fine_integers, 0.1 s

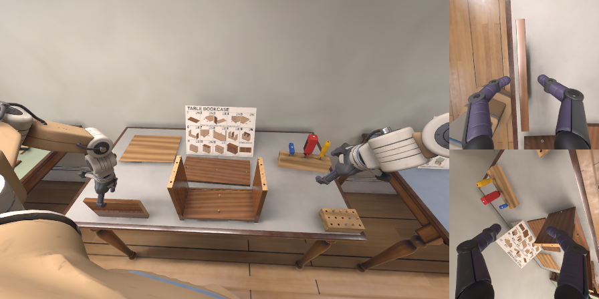R 557 -73 388, 50 23 -83, -86 21 -46, 80, tips 0 -49 146, 0 48 147. L 205 640 168, -15 31 -94, 90 43 0, 48, tips 0 32 146, 0 -32 146. Base. Head 28 44. Camera 88 42 809, 63 34 -70, 47 -88 0
55742,-7289,38776,-16780,19443,-2142,8030,0,-4908,14624,0,4783,14655,20524,64047,16774,-15194,-23930,-2655,4777,0,3217,14593,0,-3219,14613,0,0,0,4875,7674

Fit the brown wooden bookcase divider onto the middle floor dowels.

55739,-7286,38778,-16777,19436,-2153,8028,0,-4933,14625,0,4723,14650,20513,64153,15237,-15194,-23931,-2654,4776,0,3214,14583,0,-3247,14619,0,-2,0,4872,7674
